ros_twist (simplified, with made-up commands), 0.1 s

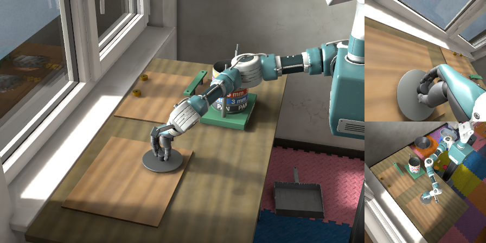R 622 130 39, 0 0 -100, 81 -58 0, 25, tips 15 24 125, 24 63 126, 6 64 126, -10 40 66, -22 39 59. Base. Camera 190 1451 1052, 22 -81 -54, -96 -27 0

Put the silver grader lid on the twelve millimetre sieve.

twist: {linear: {x: 0.000, y: 0.000, z: 0.000}, angular: {x: 0.00, y: 0.00, z: 0.00}}
gripper: {position: 0.010}
thumb: {thumb_x: 0.003, thumb_y: 0.026, thumb_z: -0.004}
index: {index_x: -0.004, index_y: -0.026, index_z: 0.000}
middle: {middle_x: 0.000, middle_y: -0.010, middle_z: -0.003}
ring: {ring_x: 0.000, ring_y: 0.000, ring_z: 0.000}
little: {little_x: 0.000, little_y: 0.000, little_z: 0.000}
cmd_vel: {linear: {x: 0.000, y: 0.000}, angular: {z: 0.00}}
